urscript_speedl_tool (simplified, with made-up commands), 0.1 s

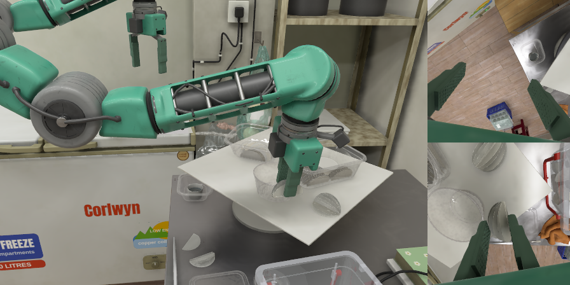R 148 378 582, -3 99 15, 21 15 -97, 29. L -181 226 979, 0 100 0, 76 0 -65, 104. Base. Camera 1424, 1 43 90, 100 -1 0

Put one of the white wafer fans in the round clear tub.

right: speedl(in_tool([0.029, -0.064, -0.013, 0.04, -0.14, -1.09]), a=5)
right: rq_move(207)
left: speedl(in_tool([0.000, 0.000, 0.000, 0.00, 0.00, 0.00]), a=5)
left: rq_move(0)
set_base([0.000, 0.000, 0.00])
